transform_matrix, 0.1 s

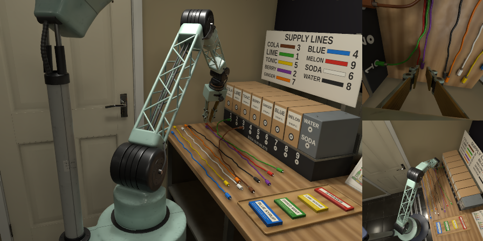R 798 -595 69, 34 0 -94, 0 100 0, 25. Base. Camera -791 156 638, 89 -32 -32, -33 -94 2
matrix: -0.939 -0.001 0.344 0.798 -0.001 1.000 -0.001 -0.595 -0.344 -0.001 -0.939 0.069; gripper: 0.025
base: 0.000 0.000 0.000

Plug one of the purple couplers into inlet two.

matrix: -0.940 0.008 0.341 0.800 -0.014 0.998 -0.062 -0.592 -0.341 -0.063 -0.938 0.062
